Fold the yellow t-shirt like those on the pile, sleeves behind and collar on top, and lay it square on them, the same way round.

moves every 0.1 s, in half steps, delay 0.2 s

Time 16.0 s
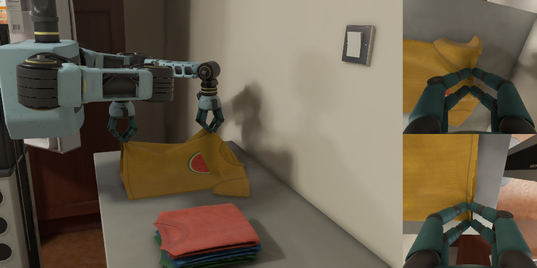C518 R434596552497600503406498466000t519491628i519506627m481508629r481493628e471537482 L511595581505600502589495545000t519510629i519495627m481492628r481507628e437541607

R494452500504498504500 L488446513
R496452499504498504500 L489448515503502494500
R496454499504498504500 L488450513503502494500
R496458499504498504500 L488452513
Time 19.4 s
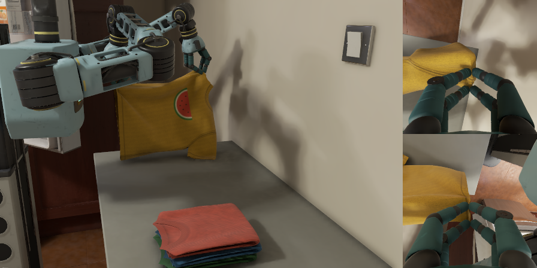C518 R428547557479595524413493451000t519491628i519506627m481508629r481493628e472520480 L500542605529593520582464544000t519510629i519495627m481492628r481508629e420524619

R494446500510496507500e498468490 L484438515509496492500
R496450499510496507500e499470489 L484442512509496492500
R496456499509496505500 L486448509508498494500m500526484
R496462499506496505500 L488456508508498494500e493480499
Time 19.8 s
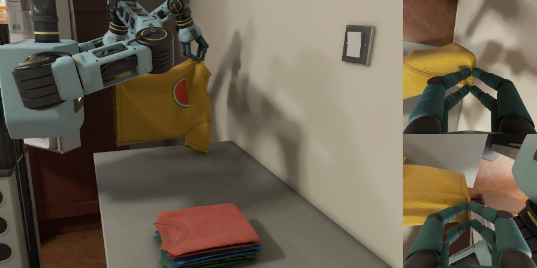C518 R427536558475592529415493448000t519491628i519506627m481508629r481493628e471514478 L498530609533590527579458544000t519510629i519495627m481492628r481508629e419520619

R496474499504498504500 L492472503e496484499
L494484500
hold
hold
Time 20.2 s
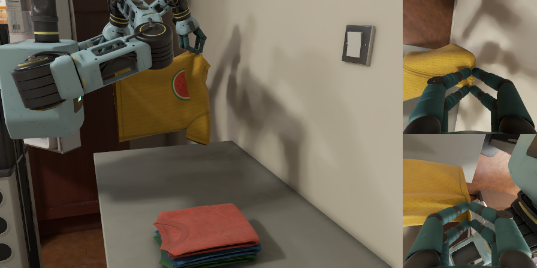C518 R426531558472591531416492447000t519491628i519506627m481508629r481493628e471513478 L496525610535588530578454543000t519510629i519495627m481492628r481508629e418517619

L499498499
hold
hold
hold
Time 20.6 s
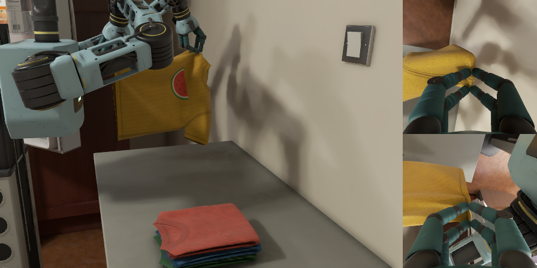C518 R426531558472591532416492447000t519491628i519506627m481508629r481493628e471513478 L496525610535588531578454543000t519510629i519495627m481492628r481508629e418517619

hold
hold
hold
hold
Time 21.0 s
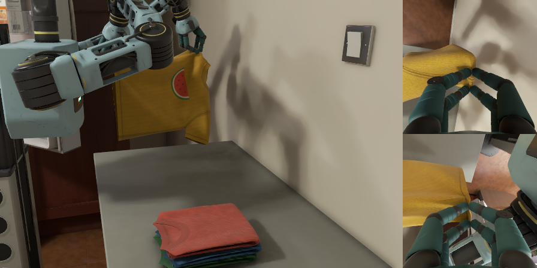C518 R426531558472591532416492447000t519491628i519506627m481508629r481493628e471513478 L496525610535588531578454543000t519510629i519495627m481492628r481508629e418517619

hold
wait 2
L497498497
R497498503501498499500 L491498508500496500500
R496500507504494498500 L486498519499492501500
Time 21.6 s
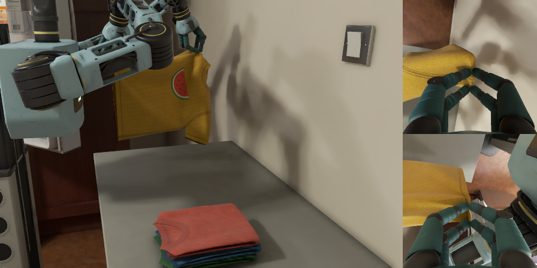C518 R426531558472591532416492447000t519491628i519506627m481508629r481493628e471513478 L496525610535588531578454543000t519510629i519495627m481492628r481508629e418517619

R492500512507492498500 L478498531499490501500
R492502515507490498500 L474498538497488503500
R492502515507490498500 L470500543497486503500
R494504516508488500500 L468500544499484504500
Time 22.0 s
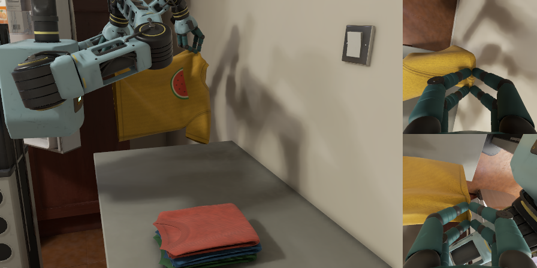C518 R426531561471590533418494443000t519491628i519506627m481508629r481493628e470513479 L494525615533589531576455547000t519510629i519495627m481492628r481508629e415517620

R494504516510486498500 L467500546499484504500
R494506516511486499500r500525484e497504506 L466500547499482504500
R494506516510486498500e496498504 L464502549497482503500
R495508517510486498500e497496500 L463504547497482503500
